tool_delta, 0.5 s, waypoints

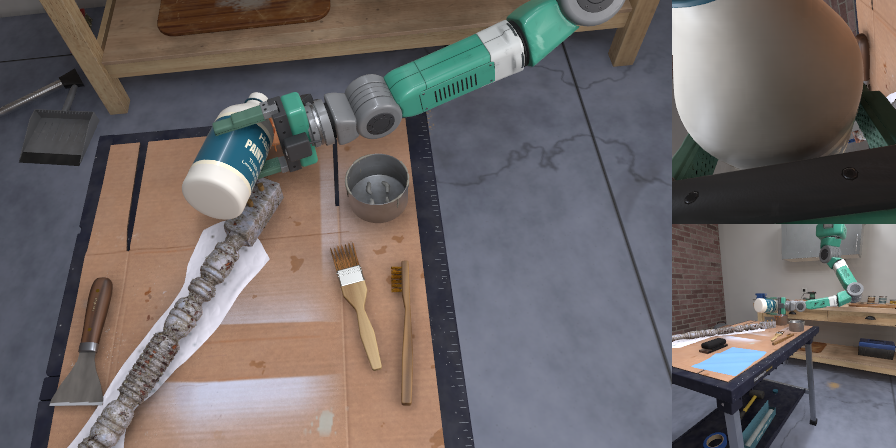R -228 703 566, -95 2 -30, 6 99 -13, 90. Camera 1664, -9 85 52, 99 10 0

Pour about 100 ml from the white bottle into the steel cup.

R500496499502500503490
